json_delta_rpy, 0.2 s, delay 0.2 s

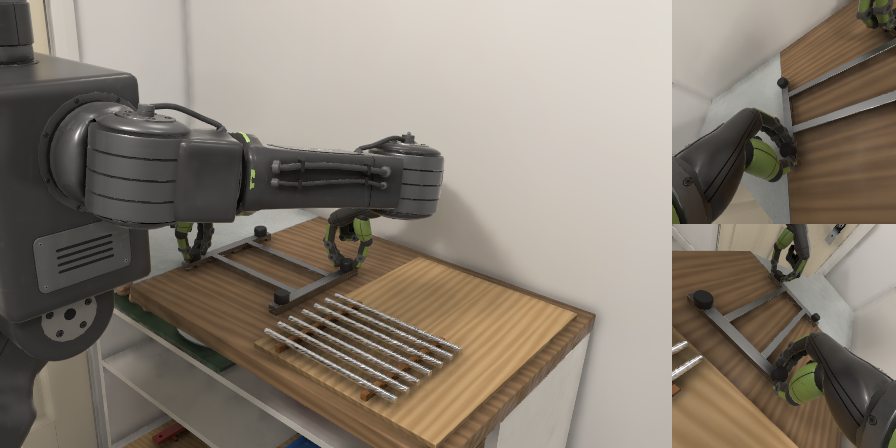R 549 -78 34, 0 -1 -100, -23 97 -1, 18, tips 14 30 124, 24 63 125, 6 63 124, -10 40 64, -21 39 58. L 377 151 34, -1 0 -100, -96 -29 1, 19, tips 15 -30 124, 24 -64 125, 6 -64 125, -10 -40 64, -21 -39 58. Base. Camera -284 -731 524, 72 59 -37, 65 -76 4

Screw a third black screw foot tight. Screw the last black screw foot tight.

{"right": {"position": {"x": -0.4, "y": 0.4, "z": -0.6}, "rotation": {"roll": -0.4, "pitch": 0.1, "yaw": -13.4}, "grip": 0.04, "thumb": {"thumb_x": 1.0, "thumb_y": 0.1, "thumb_z": -0.4}, "middle": {"middle_x": 0.1, "middle_y": -1.3, "middle_z": -0.4}, "ring": {"ring_x": 0.0, "ring_y": -0.1, "ring_z": -1.5}}, "left": {"position": {"x": -0.3, "y": 1.2, "z": -0.1}, "rotation": {"roll": 0.2, "pitch": -0.1, "yaw": -18.1}, "grip": 0.03, "thumb": {"thumb_x": 0.7, "thumb_y": -7.4, "thumb_z": -3.3}, "index": {"index_x": -0.7, "index_y": 3.9, "index_z": -1.7}, "middle": {"middle_x": 0.0, "middle_y": 4.9, "middle_z": -1.2}, "ring": {"ring_x": 0.0, "ring_y": 0.1, "ring_z": -0.9}}}
